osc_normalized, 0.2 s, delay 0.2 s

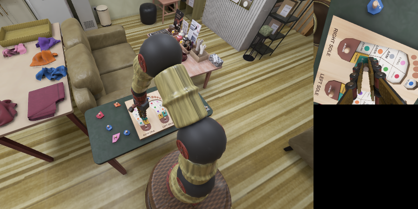R 516 -15 103, 0 -1 -100, 94 33 0, 11. Base. Camera 40 156 967, 49 -28 -83, -50 -87 0

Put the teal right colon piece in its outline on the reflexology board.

[-0.005, 0.017, -0.078, 0.002, 0.002, -0.007, 0.90, 0.000, 0.000, 0.000]
